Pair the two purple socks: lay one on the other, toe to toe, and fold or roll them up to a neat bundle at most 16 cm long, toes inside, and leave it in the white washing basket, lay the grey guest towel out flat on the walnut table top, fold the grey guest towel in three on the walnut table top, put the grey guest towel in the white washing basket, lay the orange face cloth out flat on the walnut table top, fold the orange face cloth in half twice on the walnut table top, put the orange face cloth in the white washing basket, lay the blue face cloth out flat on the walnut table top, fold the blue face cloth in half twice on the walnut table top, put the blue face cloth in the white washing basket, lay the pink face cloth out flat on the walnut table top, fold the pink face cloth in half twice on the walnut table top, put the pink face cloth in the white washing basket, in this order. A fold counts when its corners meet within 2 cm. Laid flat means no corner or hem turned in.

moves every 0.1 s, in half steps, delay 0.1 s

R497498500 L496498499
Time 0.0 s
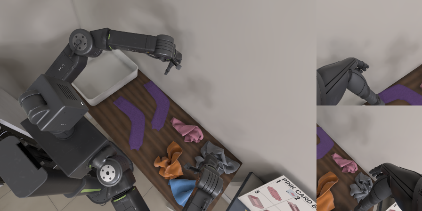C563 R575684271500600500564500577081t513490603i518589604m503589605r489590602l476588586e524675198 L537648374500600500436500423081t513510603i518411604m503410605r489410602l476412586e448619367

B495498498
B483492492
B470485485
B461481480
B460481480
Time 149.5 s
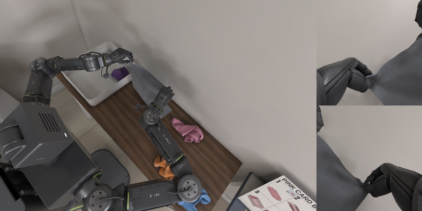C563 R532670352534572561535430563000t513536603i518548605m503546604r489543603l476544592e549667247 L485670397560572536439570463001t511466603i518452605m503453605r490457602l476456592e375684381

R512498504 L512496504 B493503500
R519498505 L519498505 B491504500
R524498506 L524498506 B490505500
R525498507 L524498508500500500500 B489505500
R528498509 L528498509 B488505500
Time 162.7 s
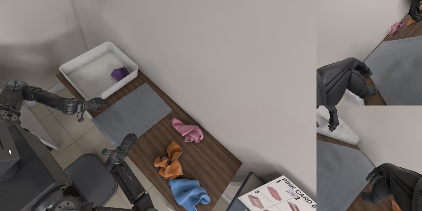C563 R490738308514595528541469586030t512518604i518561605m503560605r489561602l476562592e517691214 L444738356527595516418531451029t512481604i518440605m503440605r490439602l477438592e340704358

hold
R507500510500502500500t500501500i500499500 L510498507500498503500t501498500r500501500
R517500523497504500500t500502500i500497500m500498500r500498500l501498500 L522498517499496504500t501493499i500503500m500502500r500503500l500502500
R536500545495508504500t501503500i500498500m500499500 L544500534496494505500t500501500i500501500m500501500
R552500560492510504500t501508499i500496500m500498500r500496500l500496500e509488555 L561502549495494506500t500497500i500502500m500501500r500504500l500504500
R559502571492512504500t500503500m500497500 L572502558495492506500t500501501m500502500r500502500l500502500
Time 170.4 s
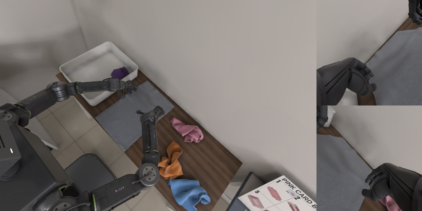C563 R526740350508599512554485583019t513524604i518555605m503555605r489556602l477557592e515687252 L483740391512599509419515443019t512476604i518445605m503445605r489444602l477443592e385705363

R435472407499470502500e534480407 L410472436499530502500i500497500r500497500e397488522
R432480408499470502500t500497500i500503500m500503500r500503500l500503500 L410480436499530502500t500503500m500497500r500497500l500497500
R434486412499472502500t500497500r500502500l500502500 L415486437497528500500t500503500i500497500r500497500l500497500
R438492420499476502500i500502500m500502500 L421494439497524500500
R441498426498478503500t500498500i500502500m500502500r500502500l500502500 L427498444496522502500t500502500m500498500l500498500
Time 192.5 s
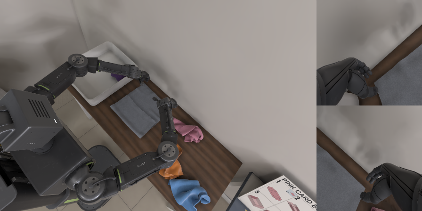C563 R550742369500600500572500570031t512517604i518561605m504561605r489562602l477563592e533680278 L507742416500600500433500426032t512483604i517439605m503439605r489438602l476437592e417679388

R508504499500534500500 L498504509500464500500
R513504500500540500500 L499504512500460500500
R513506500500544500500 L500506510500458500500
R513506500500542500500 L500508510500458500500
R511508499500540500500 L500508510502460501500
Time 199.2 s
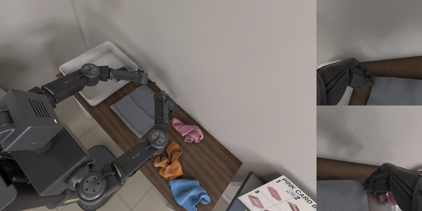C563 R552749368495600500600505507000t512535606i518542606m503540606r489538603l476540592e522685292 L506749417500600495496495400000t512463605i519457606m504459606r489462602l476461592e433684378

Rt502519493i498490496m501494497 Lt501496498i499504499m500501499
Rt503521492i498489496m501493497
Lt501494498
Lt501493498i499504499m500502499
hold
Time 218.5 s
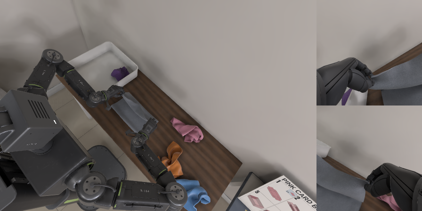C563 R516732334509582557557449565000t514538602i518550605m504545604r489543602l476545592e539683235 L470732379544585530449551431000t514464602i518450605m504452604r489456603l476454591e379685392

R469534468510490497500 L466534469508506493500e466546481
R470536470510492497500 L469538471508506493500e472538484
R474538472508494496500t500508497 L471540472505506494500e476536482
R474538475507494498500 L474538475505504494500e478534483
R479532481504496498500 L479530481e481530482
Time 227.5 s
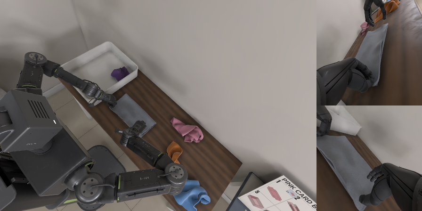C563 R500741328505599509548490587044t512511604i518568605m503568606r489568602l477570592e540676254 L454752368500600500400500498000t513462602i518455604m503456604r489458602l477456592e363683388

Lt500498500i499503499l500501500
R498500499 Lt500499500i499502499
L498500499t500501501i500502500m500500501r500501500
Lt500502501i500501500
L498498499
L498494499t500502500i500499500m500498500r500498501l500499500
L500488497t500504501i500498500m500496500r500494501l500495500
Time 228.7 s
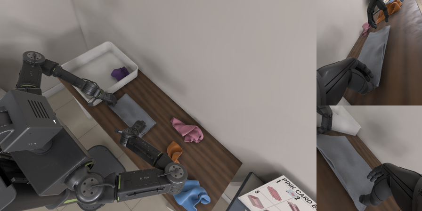C563 R500742328505599509548489587044t512511604i518568605m503568606r489568602l477570592e540676255 L454747368500600500400500494014t512474604i518447605m503448605r489448602l476447592e362682388

L508478493500482497500t500503500i500498500m500497500r500497500l500496500
L512482491501476496500t500507500i500494500m500494500r500493500l500493500
L515482491502472494500t500503500i500497500m500497500r500498500l500498500
L517484488502468494500t500507500i500493500m500493500r500494500l500494500
L521486486503464492500t500502500i500498500m500498500r500498500l500498500
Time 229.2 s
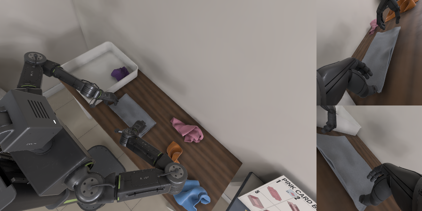C563 R500741328505599509548489587044t512511604i518568605m503568606r489568602l477570592e540676255 L457743367503600501403503475028t512481604i518441605m503440605r489440602l476439592e364684389

L522490484503462490500t500506500i500494500m500494500r500493500l501493500
L523492483503460490500t500503500i500498500m500498500r500497500l501497500e546532503
L519496485503466492500t500505500i500495500m500495500r500495500l500495500
L514496488502476494500
L508498493502486497500l500498500
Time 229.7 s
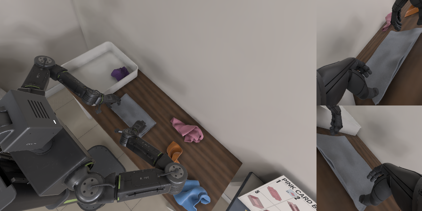C563 R500742328505599509548489587044t512511604i518568605m503568606r489568602l477570592e540676255 L461741364508600504414509451040t512487604i518434605m503434605r489433602l477431592e372690389

hold
hold
hold
L498500503501506498500
L495504509502514497500
L494510518504524495500
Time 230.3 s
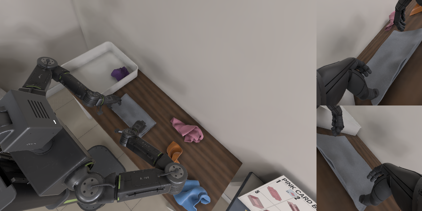C563 R500742328505599509548489587044t512511604i518568605m503568606r489568602l477570592e540676255 L462741364509599505414511450042t512488604i518433605m503433605r489433602l477431592e372690389

L492514524503534492500
L490514525503534490500
L489514524503530490500
L488516516503518490500
L490518510503508490500
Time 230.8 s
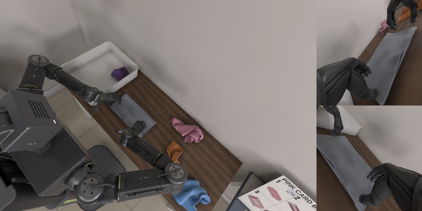C563 R500741328505599509548489587044t512511604i518568605m503568606r489568602l477570592e540676255 L460745370517598505406518472042t512488604i518433605m503433605r489433602l477431592e362686387

L492518504502502491500
L492516501503500492500
L490516500502500494500
L491516498502500494500
L491518495502500494500
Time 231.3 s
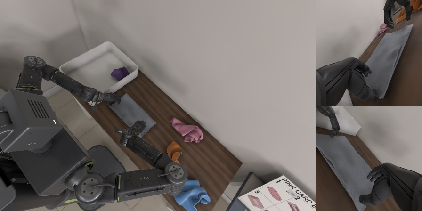C563 R500742328505599509548489587044t512511604i518568605m503568606r489568602l477570592e540676255 L458749370523597507407524473042t512488604i518433605m503433605r489433602l477431592e359688385

L492516494
L492512494501500496500
L494508495
hold
hold
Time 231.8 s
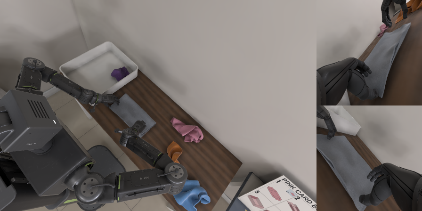C563 R500741328505599509548489587044t512511604i518568605m503568606r489568602l477570592e540676255 L457752370526596507407527473042t512488604i518433605m503433605r489433602l477431592e357690384

Lt501501500
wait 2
L500494497
L500488497
L500476497499498502500
L498468496499498504500
L498464496498496506500
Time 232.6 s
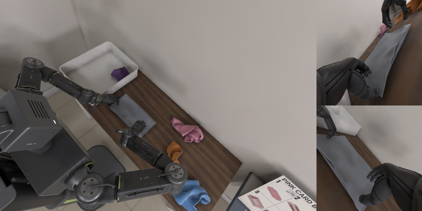C563 R500742328505599509548489587044t512511604i518568605m503568606r489568602l477570592e540676255 L457748369525597507407526472042t513488604i518433605m503433605r489433602l477431592e357688385

L499466494499494507500
L505470491498488509500
L512474484496482512500e539502515
L524478473495476514500e565512520
L531482466493470515500i500499500m500499500r500499500l500499500e584526519
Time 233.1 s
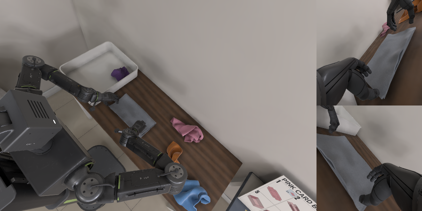C563 R500741328505599509548489587044t512511604i518568605m503568606r489568602l477570592e540676255 L459742367517598506409518462043t513488604i518433605m503433605r489433602l477431592e363687387

L530488468495472514500e580530514
L522492474495478509500
L512494484498488506500
hold
L500498497
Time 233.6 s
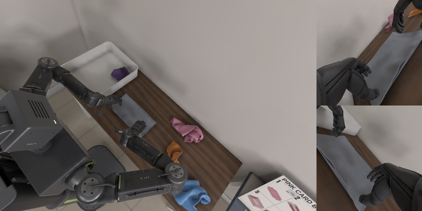C563 R500742328505599509548489587044t512511604i518568605m503568606r489568602l477570592e540676255 L463741362509599505415510449043t513488604i518433605m503432605r489432602l477430592e375692389

hold
hold
R496504499500502500500 L500506497501498498500t500501500
R492512501500504500500t501499500i500501500r500501500 L501514496501496498500t500502500i500499500m500499500r500499500l500499500
R485524503501506498500 L502528494501494498500
R482532504501508498500 L503536492501492498500
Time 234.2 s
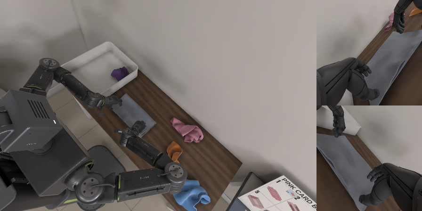C563 R499743328505599509549489586045t512511604i518568605m503568606r489569602l477570592e540678257 L463742362509599506415511448045t513489604i518432605m503432605r489432602l477429592e376694388

R485536503 L503540492
R489534501503504500500 L502538494501496498500
R496532499 L500534497
R497528498e495514506 L500530497
R498524499 L500524497
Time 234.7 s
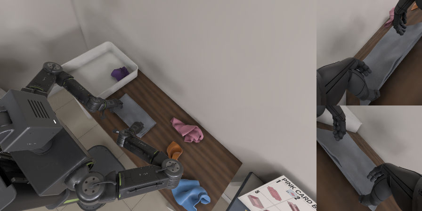C563 R497751329506599510552488584046t513510604i518569605m503568606r489569602l477570592e538685260 L464751361510599507418512445046t513490604i518432605m503431605r489431602l477429592e377699386

R498520499 L500520497
R498514499 L498512499
R500510497 L498508499
hold
hold
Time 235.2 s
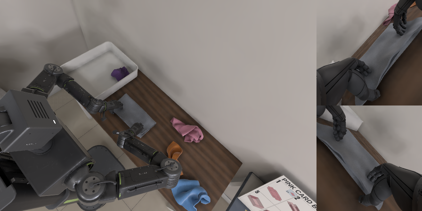C563 R497754329507599511552487584046t513510604i518569605m503568605r489569602l477570592e537686260 L464754361510599507418512445046t513490604i518432605m503431605r489431602l477429592e377700386

hold
R500502500i500499500r500499500 L500502500t500499501i500501501m500501501r501501500l500501500
Rt500502500i500497500m500498500r500497500l500498500 L500502500500500500500t500497500i500503500m500503500r501502500l500503500
R502502501501500498500t500505500i500498500m500499500r500494500l500495500 L502502501501500498500t500495500i500502500m500501500r500506500l500506500
R502502501t500502500i500498500m500498500r500498500l500498500 L502502501502500497500t500489499i500505500m500502500
R502502501504500498500t500502500m500499500r500495500l500496500 L502502501502500497500t501484497i500508499m500504499r500505500l500504500
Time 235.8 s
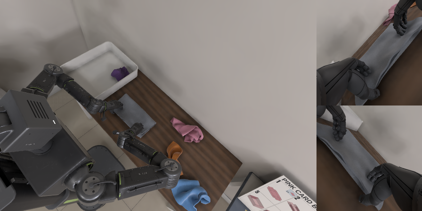C563 R497754329507599512552486584041t513513605i518567605m504567605r489566602l477567592e537686260 L465754362511599508418514445039t513485604i518434605m503433605r489435602l477434592e377700386

R502502504504500498500t500506499i500496500m500498500l500496500 L503502502502500497500t501486497i500509499m500505499r500504500l500503500
R502502504504500498500t500512499i500494500m500497500r500496500 L503502502502498497500t500489498i500509499m500505500r500505500l500504500e504500501
R502502504504500498500t500510499i500494500m500497500r500497500l500498500 L503502502504498495500i500507499m500505500r500505500l500504500e503498502
R502502504504500498500t501512498i500492499m500496500r500496500l500497500 L502502501t500495499i500507499m500505500r500505500l500505500e502500501
R503502502504500498500t501510498i500491499m500495500r500495500l500495500 L502502501502500497500t500495499i499507499m500505500r500505500l500505500
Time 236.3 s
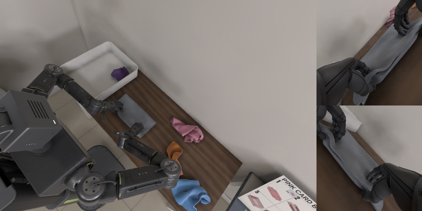C563 R498754330509598515552483584026t513523604i518562605m504562604r489561602l476562592e537687260 L466754362515598510419518445017t514470602i518442604m503440604r489441602l477440592e377701386

R502502501502500497500t500509498i500492499m500495500r500495500 L502502501502500497500r500504500
R502502501502500497500t500506498i499492499m500495500r500495500l501496500 L503502502502500497500t500496499i500506499m500503500r500504500l500503500
R500502503t500505499m500496500r500496500l501496500 L503502502502500497500t500495499i500506499m500504500r500504500l500503500
R502502504503502500500t500505499i500493499m500496500r500496500l500496500 L503502502
R502502504504502498500m500496499r500496500l500497500 L505502504502500497500t500495499i500505499r500503499l500502500
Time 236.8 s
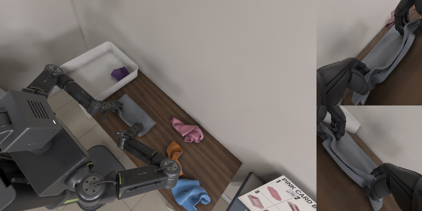C563 R499754331511598518552479583011t514532602i517555605m503556605r489554602l477555592e537688260 L467754363517598512419521445010t514468602i517447604m503445605r489446603l477446592e377701385

R505502504t500506498i500493498m500496499l500497500 L505502504t500494498i500506499m500503499r500503499l500502500
R504502505502500497500t500507498m500496499r500496500 L505502504502500497500r500503499
R504502505 L505502504t499494498m500503499r500503500
R504500505503500500500i500494499l500499500 L506502505502500497500t499493498i500506498l500501500
R504500505503500500500t500508498 L506500505
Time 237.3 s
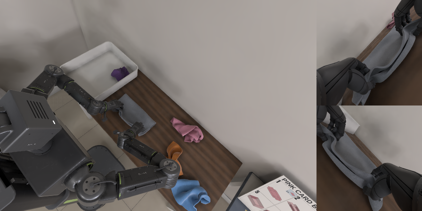C563 R499754333513597520552477582009t514531603i518553605m503554604r489551603l477552592e537688260 L468754364519597513419524446008t515467602i518448605m503447604r489449602l477448592e377702385

R504500505m500497499l500499500 L505500504
R504500505501500498500t500509497i500494498m500496499r500498499l500499500 L503500502501500498500r500502500
R503500502i500493498l500499500 Ll500501500
Rm500496499l500499500 Lm501502500
hold
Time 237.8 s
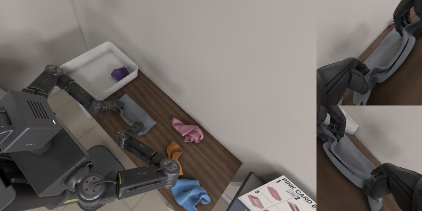C563 R500754333513597521552475582008t514532603i518552605m503553605r489550602l477550592e537688260 L469754364521597514420525446007t515467602i518448605m503447604r489450603l476449592e377702385

Rr501498500l500499500
Rt500509497 Lm500502499
Li500506498
Rm500496499
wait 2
R502492501504500498500t500510497i499493498 L502492501500500497500
R503482502505500496500 L503482502502500494500
R508464506509500495500m501496499r500498499e505484496 L506464505505500491500
R511450509513500493500i500493498m501496499l500499500e509474495 L508450509510500487500
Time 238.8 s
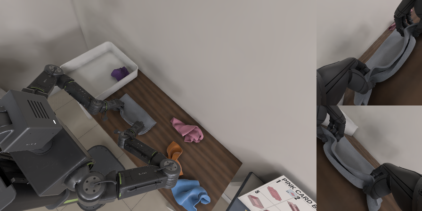C563 R501750335515596524551471581007t514532603i517551605m503552605r490549603l477549592e537688260 L470750365524596516421529446007t515467602i518448605m503447604r489451603l476450592e377701385

R514440511516500489500m500496499r500497499 L512438514512500484500
R516436515517500488500t500510497 L515436517512500484500t499493498
R522438520517500488500t500510496l500499500 L520438520511500483500
R524440524519500489500i499492497m500495498 L523440526511500483500i499507498e503480510
R529440528519500489500t500510496e506474495 L526440528512500481500t500492497m500503499r500501499l500501500e505480509
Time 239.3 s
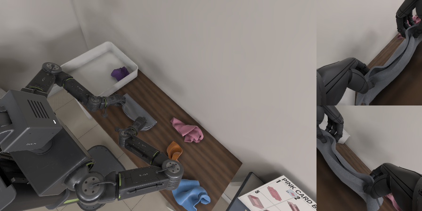C563 R506736339523590537548457577006t514533603i517551605m503552605r489548602l477548592e539682258 L474736370536590524425543449007t514467602i518448605m503447604r489451603l476450592e376698387

R531442529519500489500e505474496 L528442529511500483500
R530442530516500489500e504472501 L530442530512500484500
R528442529516500489500e504476498 L530442530512500484500
R526440525515500491500e504476495 L525440527511500486500
R523438523515500491500e504476495 L523438523508500486500
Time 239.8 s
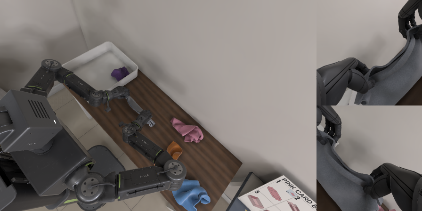C563 R513723346529583547544445571006t514533603i517552605m503551605r489548602l477548592e540676257 L481723377546583531431555454006t514466602i517448605m503447604r489451602l476451592e378693389

R521438519513500493500e505472494 L520436520508500486500r501501500
R519434518513500493500 L518434519507500488500
R518432516512500491500 L517434518509500489500
R516432515511500493500 L515432517509500489500r500501500
R513432515511500493500 L513432513507500491500
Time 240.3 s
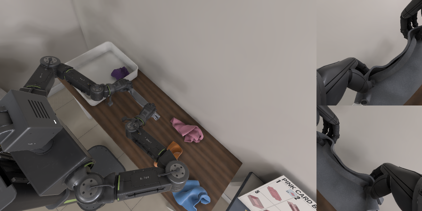C563 R517708351534577554541436566006t514533603i517552605m503551605r489548602l477548592e541670256 L485708382553577536436564457006t515466602i517447605m503447604r490452602l476451592e379689391

R511436511509500495500e501470498 L511434511505500491500
R507448508 L509448507503500492500
R505464504504500498500 L505464504504500495500
R502480501 L502480501
hold
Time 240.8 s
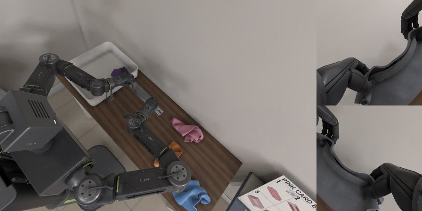C563 R519699353535575557539433563006t514533603i517552605m503551605r489548602l477548592e541665255 L487699384556574537438567459006t515466602i517447605m503447604r490452602l476451592e380686392

hold
hold
hold
hold
hold
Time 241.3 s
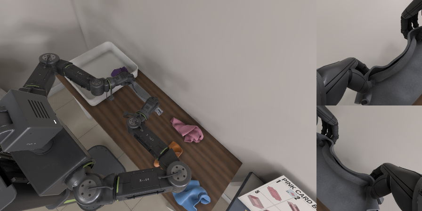C563 R519699353535574557539433563006t514533603i517552605m503551605r489548602l477548592e541665255 L487699384556574537438567459006t515466602i517447605m503447604r490452602l476451592e380686392

hold
hold
hold
hold
hold
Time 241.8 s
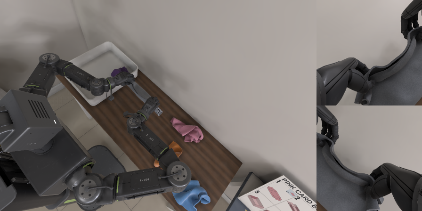C563 R519699353535574557540433563006t514533603i517552605m503551605r489548602l477548592e541665255 L487699384556574537438567459006t515466602i517447605m503447604r490452602l476451592e380686392

hold
hold
hold
hold
hold
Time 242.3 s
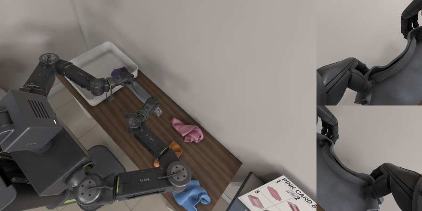C563 R519699353535574557540433563006t514533603i517552605m503551605r489548602l477548592e541665255 L487699384556574537438567459006t515466602i517447605m503447604r490452602l476451592e380686392

hold
hold
hold
hold
hold
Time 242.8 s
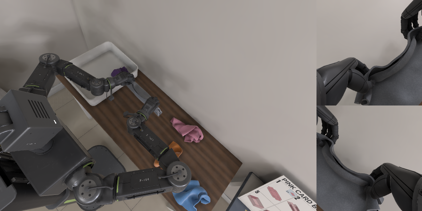C563 R519699353535574557540433563006t514533603i517552605m503551605r489548602l477548592e541665255 L487699384556574537438567459006t515466602i517447605m503447604r490452602l476451592e380686392

hold
hold
hold
hold
hold
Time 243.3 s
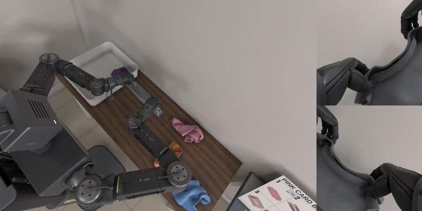C563 R519699353535574557540433563006t514533603i517552605m503551605r489548602l477548592e541665255 L487699384556574537438567459006t515466602i517447605m503447604r490452602l476451592e380686392

B499505500
B497516500
B495531500
B493544500
B491551500
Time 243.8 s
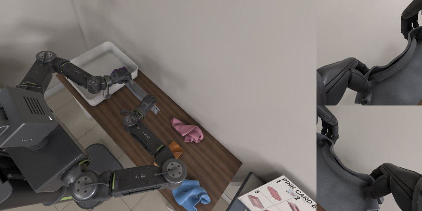C563 R507699361535574557540433563006t514533603i517552605m503551605r489548602l477548592e531665262 L475699392555574538438567459006t515466602i517447605m503447604r490452602l476451592e369686398

B491553501
B492550501
B493541500
B495528500
B498513500
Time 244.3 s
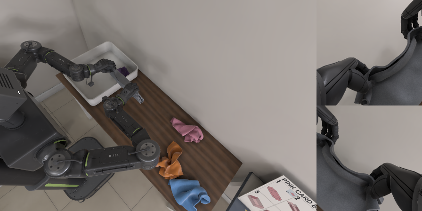C563 R488699374535575557539433563006t514533603i517552605m503551605r489548602l477548592e511665275 L456699405556574537439567458006t515466602i517447605m503447604r490452602l476451592e350686412

hold
B500500500
B500501500
B499503500
B499505500
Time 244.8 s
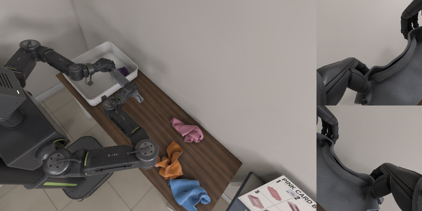C563 R488699374535574557540433563006t514533603i517552605m503551605r489548602l477548592e510665276 L456699405555574538438567459006t515466602i517447605m503447604r490452602l476451592e349686413

B499505500
B499505500
B499506500
B499507500
B499508500
